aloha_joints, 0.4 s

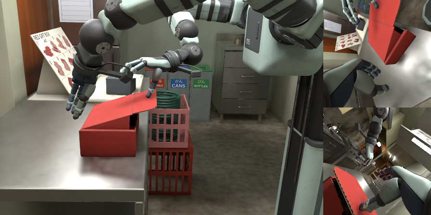R joints 100 8 69 119 41 75 -29, 474 98 1019, 56 26 -79, 70 35 62, 81, tips 13 -7 104, 18 89 104, 3 89 105, -10 90 102. L joints 121 40 37 81 22 -29 -123, 606 260 996, 35 20 -92, -15 98 15, 35, tips 13 -15 105, 17 -63 106, 3 -63 105, -11 -64 102. Torso joints 776. Base. Camera 435 972 1244, -3 -95 -31, -100 3 2
[2.103, 0.690, 0.648, 1.417, 0.385, -0.504, -2.154, 0.43, 0.013, -0.015, 0.105, 0.017, -0.063, 0.106, 0.003, -0.063, 0.105, -0.011, -0.064, 0.102, 1.737, 0.148, 1.199, 2.085, 0.716, 1.307, -0.502, 1.00, 0.013, -0.007, 0.104, 0.018, 0.089, 0.104, 0.003, 0.089, 0.105, -0.010, 0.090, 0.102, 0.776, 0.000, 0.000, 0.000]

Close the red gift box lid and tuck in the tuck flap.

[1.996, 0.499, 0.739, 1.367, 0.392, -0.424, -2.011, 0.43, 0.013, -0.015, 0.104, 0.017, -0.063, 0.106, 0.004, -0.063, 0.106, -0.011, -0.063, 0.102, 1.773, 0.036, 0.994, 2.063, 0.569, 1.372, -0.431, 1.00, 0.016, -0.006, 0.104, 0.018, 0.089, 0.104, 0.003, 0.090, 0.105, -0.010, 0.090, 0.102, 0.775, 0.000, 0.000, 0.000]
